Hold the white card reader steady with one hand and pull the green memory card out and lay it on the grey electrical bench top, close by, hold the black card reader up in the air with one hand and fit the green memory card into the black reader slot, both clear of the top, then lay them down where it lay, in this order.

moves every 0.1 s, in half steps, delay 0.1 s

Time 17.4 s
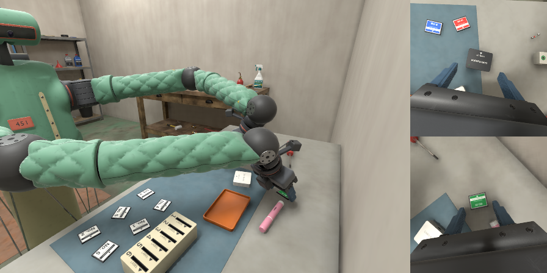C523 R556596372546584530554500416062e403547337 L523587415467587536574500567092e479524506

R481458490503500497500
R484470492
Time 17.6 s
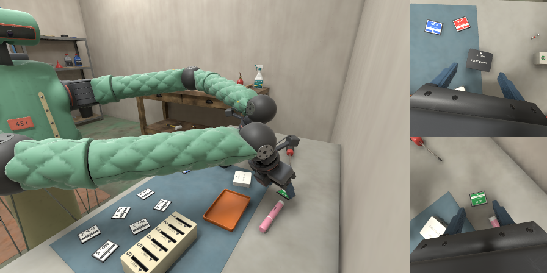C523 R554592371547583530554500416062e402546333 L523587415467587536574500567092e479524507

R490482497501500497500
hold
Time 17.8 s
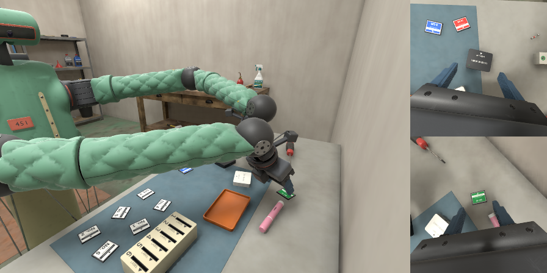C523 R552589370548582531554500416062e400545330 L523587415467587536574500567092e479524507

hold
hold
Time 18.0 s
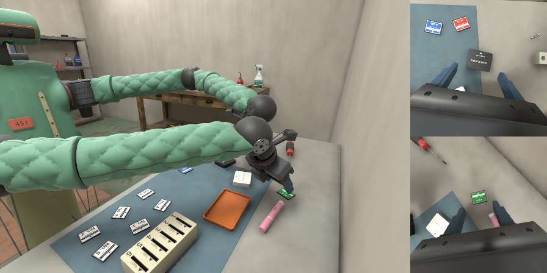C523 R552588370548582531554500416062e400544329 L523587415467587536574500567092e479524507

R503504503500500500494 L494508502503500501494e502500473
R509516507 L490520506505500502500e502494469
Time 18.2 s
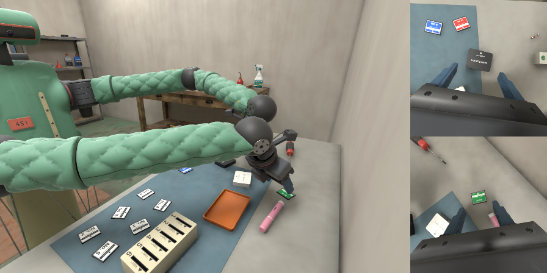C523 R552588370548582531554500416062e400545329 L523587415467587536574500567092e479524507

R516526513 L487528512506500504500e503500471
R518530512 L486532514507500506500e504518477
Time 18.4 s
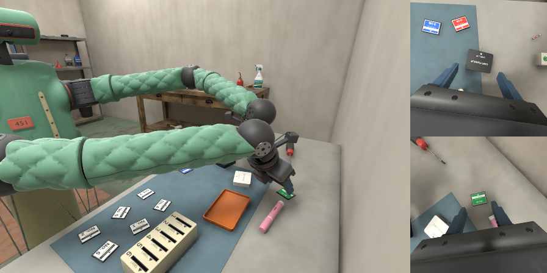C523 R554591371548582531554500416056e401545332 L522590416466586538574500567086e479522506

R517528515 L486530514
R513524512 L486526512503500503500
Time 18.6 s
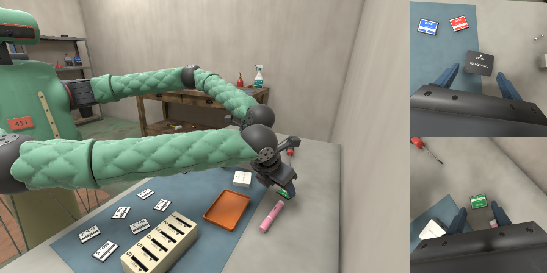C523 R557594372548582531554500416056e403547336 L521593418464584540574500567086e479522505

R508516510 L487516510
R502510506 L489510505
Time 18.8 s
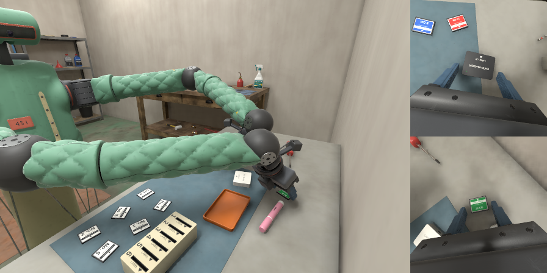C523 R558597374548582531554500416056e404549339 L520596419463584541574500567086e479524506

hold
hold
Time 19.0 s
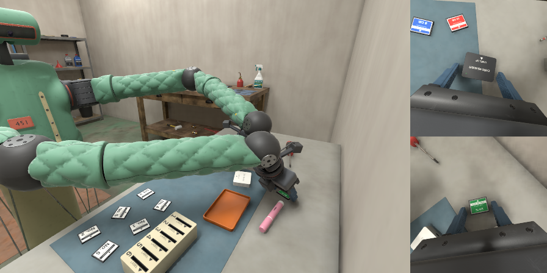C523 R559599374548582531554500416056e405549341 L519597419463584541574500567086e479525507

R496494500500498500460 L498496501500500500460
R496494500500498500460 L498498501500500500460
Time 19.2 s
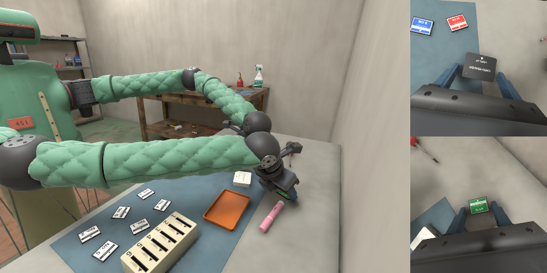C523 R559599374548582531554500416056e405550341 L519597419463584541574500567086e479525507

R496496502500500500460 L498498501499500498460
R496494500499502498460 L497496499499500498460
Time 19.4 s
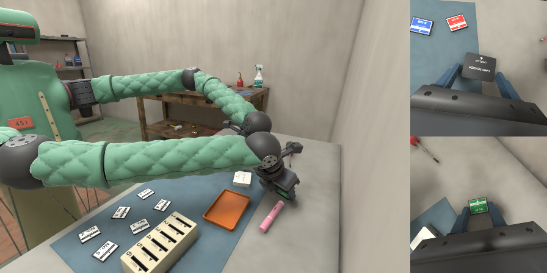C523 R559599374548582532555500416042e405550342 L519598419463584541574500567071e479525507

R496494500499500498490 L496496500500500500490
R495494498500500500490 L496496500500500500490
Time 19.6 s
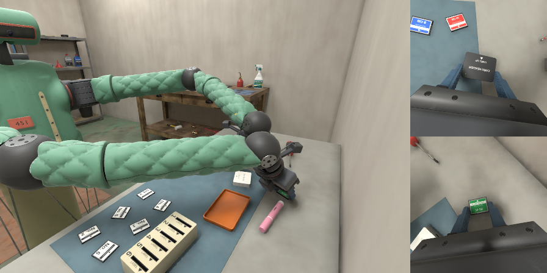C523 R559599374548582531554500416042e405550342 L519598419464584540574500567069e479525507

R496496500500500500490 L497496499500500500490
L498496501
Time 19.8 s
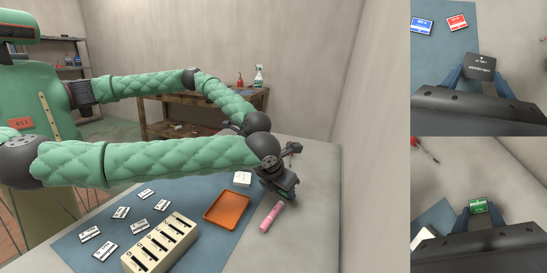C523 R559599374548582531554500416042e405550342 L519598419464584540574500567069e479525507

R494494500
hold
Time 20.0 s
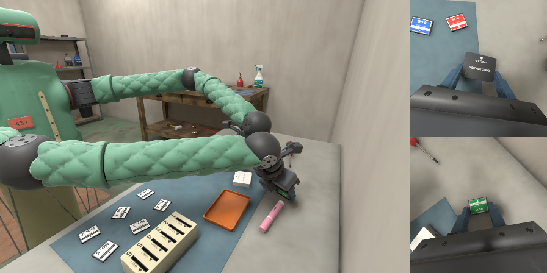C523 R559599374548582531554500416042e405550342 L519598419464584540574500567069e479525507

hold
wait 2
R494480500500498500500 L496484500500492500500
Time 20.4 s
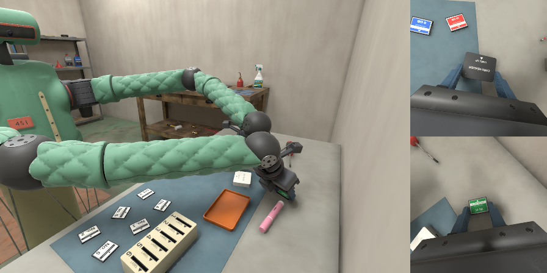C523 R559599374548582531554500416042e405550342 L519598419464584540574500567069e479525507

R492464501 L495472498500482500500
R484448504500494500500 L494468496500468500500
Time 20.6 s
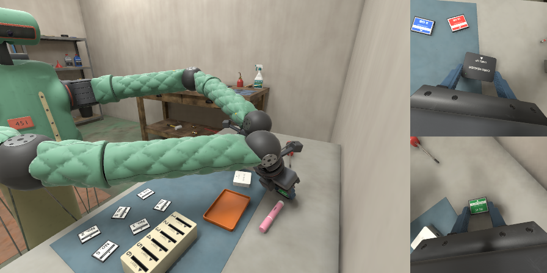C523 R559597374548582531555500416042e405549342 L519596419462584539572500570069e479525508

R473442509500492500500 L492470497500458500500
R455442516502488499500 L490470497500452500500e502508504
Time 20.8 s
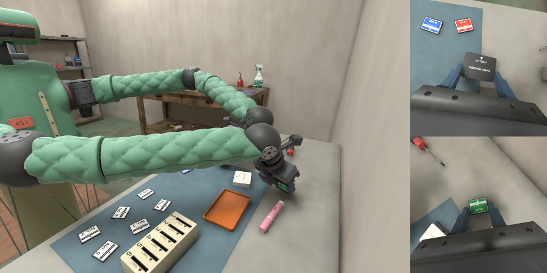C523 R558592375547582532557500418042e405547340 L519594419458584534562500578069e479524509

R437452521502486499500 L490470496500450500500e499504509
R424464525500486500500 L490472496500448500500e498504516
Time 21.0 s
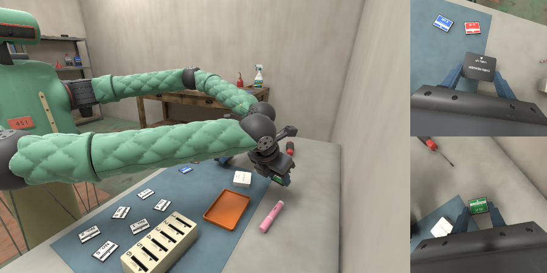C523 R553587377546582534560500420042e403545335 L518591419453584526548500588069e479524512

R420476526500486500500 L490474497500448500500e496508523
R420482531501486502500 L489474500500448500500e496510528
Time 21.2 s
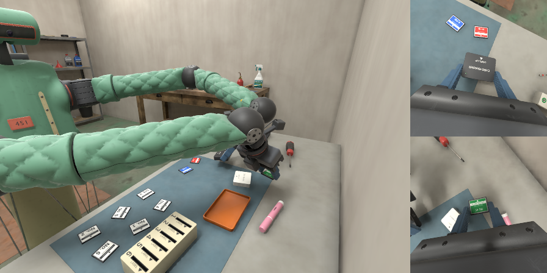C523 R545584379545582536564499423042e398543327 L517588418449584517531499595069e478523515

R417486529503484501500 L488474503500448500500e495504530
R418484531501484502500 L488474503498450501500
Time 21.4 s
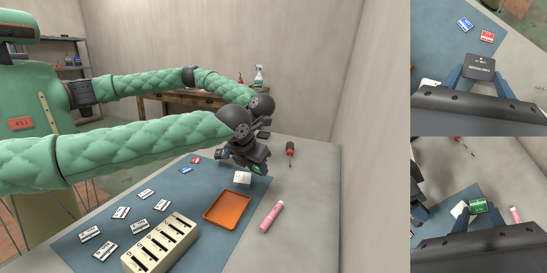C523 R537582383543582538567499426042e394543320 L516586419446584507513499599069e477523520

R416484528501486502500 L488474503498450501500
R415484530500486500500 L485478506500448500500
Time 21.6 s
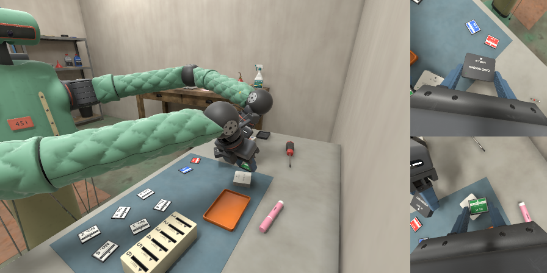C523 R529581386540582540571500430042e390543315 L516584419446584498495500600069e476522525

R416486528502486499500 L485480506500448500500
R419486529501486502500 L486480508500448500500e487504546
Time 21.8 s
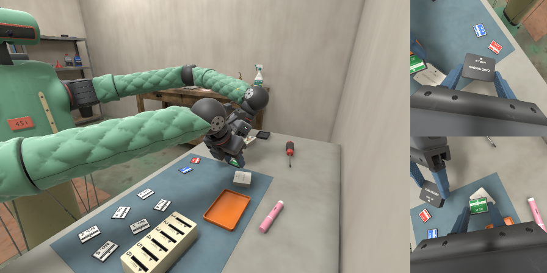C523 R521580389539582542574499433042e387543309 L514582420447584488477499597069e475522532

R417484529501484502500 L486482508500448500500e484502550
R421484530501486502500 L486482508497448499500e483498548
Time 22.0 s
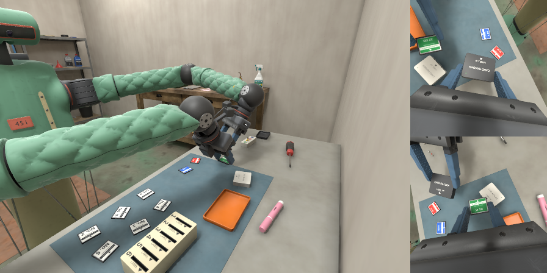C523 R513578391537582544577500437042e383543305 L513581420450584478459499591069e473522538

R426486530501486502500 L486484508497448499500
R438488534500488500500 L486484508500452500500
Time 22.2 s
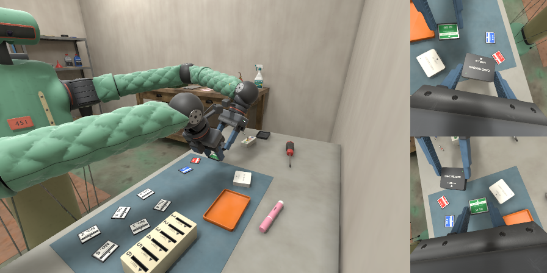C523 R505577395534582546580500440042e380542302 L512579421456584469443500582069e470521545

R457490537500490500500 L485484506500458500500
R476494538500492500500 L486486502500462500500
